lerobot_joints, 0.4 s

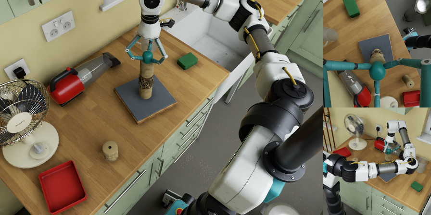R joints 84 51 -70 95 -92 105 105, 518 -233 243, 0 0 -100, -47 88 1, 35, tips 0 -23 166, 21 13 167, -21 12 167. Torso joints 480. Camera 82 339 995, 28 -48 -83, -78 -61 9
{"j1.pos": 84.5, "j2.pos": 51.4, "j3.pos": -70.5, "j4.pos": 94.7, "j5.pos": -92.4, "j6.pos": 105.4, "j7.pos": 104.6, "grip.pos": 20, "thumb_x.pos": 0.0, "thumb_y.pos": -23.5, "thumb_z.pos": 166.0, "index_x.pos": 20.7, "index_y.pos": 12.6, "index_z.pos": 166.7, "middle_x.pos": -20.9, "middle_y.pos": 11.8, "middle_z.pos": 166.6, "t1.pos": 480.0}

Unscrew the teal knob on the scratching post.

{"j1.pos": 85.2, "j2.pos": 51.6, "j3.pos": -71.3, "j4.pos": 94.9, "j5.pos": -92.0, "j6.pos": 105.1, "j7.pos": 36.6, "grip.pos": 12, "thumb_x.pos": 0.0, "thumb_y.pos": -14.9, "thumb_z.pos": 161.6, "index_x.pos": 9.2, "index_y.pos": 4.8, "index_z.pos": 160.7, "middle_x.pos": -8.8, "middle_y.pos": 5.8, "middle_z.pos": 160.7, "t1.pos": 481.4}
